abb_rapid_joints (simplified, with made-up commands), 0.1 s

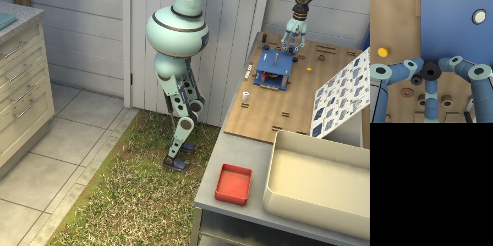R joints 15 36 91 1 48 -169, 522 -144 959, -1 0 -100, -89 46 1, 21, tips 0 -20 146, 16 9 146, -16 9 146. Torso joints 310. Base. Camera 460 -1946 1755, -18 79 -59, 96 27 8
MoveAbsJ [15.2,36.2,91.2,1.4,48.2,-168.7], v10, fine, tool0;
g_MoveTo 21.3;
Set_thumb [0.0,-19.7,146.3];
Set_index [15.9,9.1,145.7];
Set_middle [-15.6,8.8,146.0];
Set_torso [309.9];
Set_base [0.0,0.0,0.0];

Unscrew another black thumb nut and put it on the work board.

MoveAbsJ [15.4,35.0,91.2,2.1,49.1,-167.9], v50, fine, tool0;
g_MoveTo 6.2;
Set_thumb [0.0,-4.3,138.9];
Set_index [0.9,-3.5,135.8];
Set_middle [-0.5,-4.1,136.0];
Set_base [0.0,-0.2,0.0];
